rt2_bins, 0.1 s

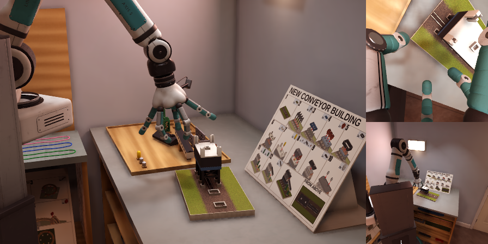R 361 -328 152, 13 -16 -98, -87 -49 -3, 77, tips 0 -53 147, 111 -36 131, 26 36 146, -25 35 147, -109 -35 132. Base. Camera -912 -1141 661, 81 50 -30, 52 -85 -2

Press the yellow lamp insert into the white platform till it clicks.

0 130 134 127 129 129 130 162 128 131 128 128 128 128 126 126 128 130 126 128 128 128 128 128 128 128
